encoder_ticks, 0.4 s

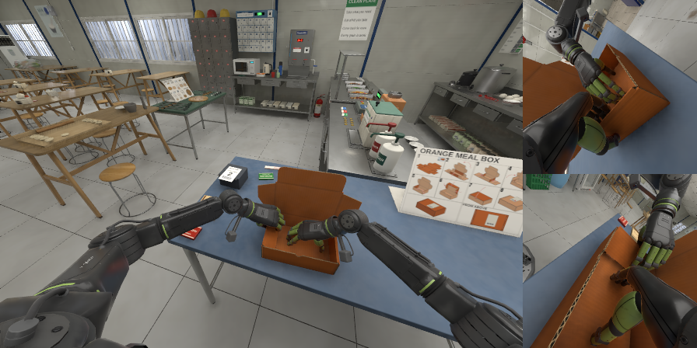R joints 51 25 -65 79 83 -59 -54, 489 -27 14, 8 4 -100, -2 100 3, 96, tips 14 -14 122, 21 104 125, 4 106 126, -13 107 121, -28 105 102. L joints 44 42 -59 94 78 -45 -57, 512 110 47, 37 -9 -92, -8 99 -13, 30, tips 14 -26 124, 21 -71 125, 4 -71 125, -12 -68 122, -28 -70 109. Torso joints 442. Base. Camera 102 27 625, 76 23 -61, 29 -96 0
2632,2336,1310,2946,2988,1372,1429,96,14,-14,122,21,104,125,4,106,126,-13,107,121,-28,105,102,2553,2525,1382,3121,2941,1535,1400,30,14,-26,124,21,-71,125,4,-71,125,-12,-68,122,-28,-70,109,442,0,0,2048

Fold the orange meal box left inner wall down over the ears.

2628,2330,1300,2924,2980,1367,1423,89,14,-8,124,21,106,125,5,88,128,-13,106,121,-28,105,102,2538,2518,1354,3172,2691,1553,1565,8,15,-35,121,20,-62,123,4,-66,124,-12,-64,122,-28,-66,109,442,0,0,2048
